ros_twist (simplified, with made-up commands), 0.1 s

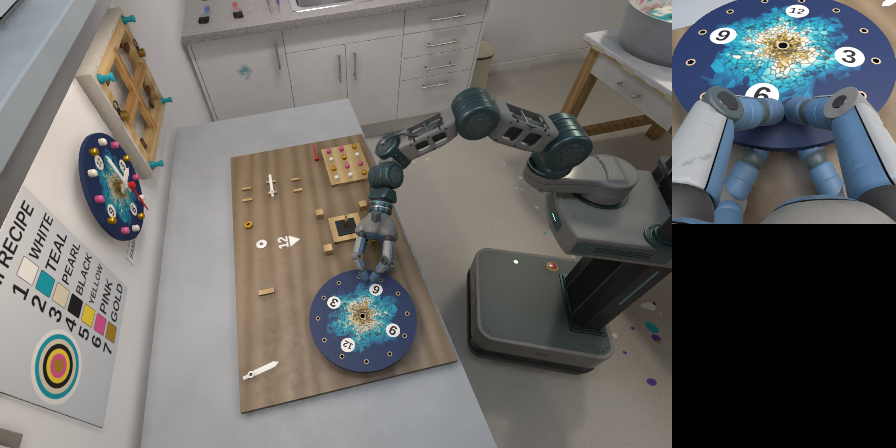R 663 408 48, 2 88 -48, 70 -35 -62, 18, tips 0 -13 156, 14 0 157, 0 24 155, -24 0 156. Base. Camera 599 878 839, 18 -61 -77, -98 -21 -6

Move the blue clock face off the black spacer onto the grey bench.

twist: {linear: {x: 0.000, y: 0.000, z: 0.000}, angular: {x: 0.00, y: 0.00, z: 0.00}}
gripper: {position: 0.003}
thumb: {thumb_x: 0.000, thumb_y: 0.000, thumb_z: 0.000}
index: {index_x: 0.000, index_y: 0.000, index_z: 0.000}
middle: {middle_x: 0.000, middle_y: 0.000, middle_z: 0.000}
ring: {ring_x: 0.000, ring_y: 0.000, ring_z: 0.000}
cmd_vel: {linear: {x: 0.000, y: 0.000}, angular: {z: 0.00}}
